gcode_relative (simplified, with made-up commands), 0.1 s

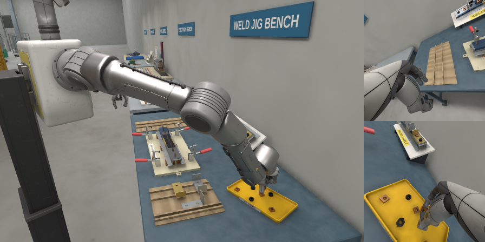R 601 -560 43, 0 0 -100, 96 27 0, 4, tips 17 37 122, 18 66 123, 7 49 68, -11 46 60. L 492 499 187, 0 0 -100, -100 -8 0, 50, tips 13 -18 134, 26 -83 136, 7 -84 136, -11 -44 71. Base. Camera -137 -964 649, 58 73 -36, 77 -63 -3

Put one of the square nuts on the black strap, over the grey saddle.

T1 G91 G1 X-3.1 Y22.7 Z4.2 A0.0 B-0.1 C2.0 S0.0
T2 G91 G1 X0.0 Y0.0 Z0.0 A0.0 B0.0 C0.0 S49.5
